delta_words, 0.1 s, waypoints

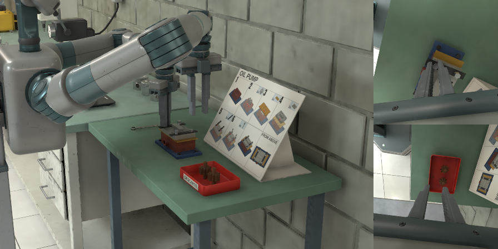R 34 513 1696, 0 100 0, 91 0 41, 30. L -80 665 2045, 0 100 0, 53 0 85, 12. Camera 756, 0 31 95, 100 0 0

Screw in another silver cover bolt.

R left 1 tipaway 0 L left 1 tipnear 1 ccw 1 open 13
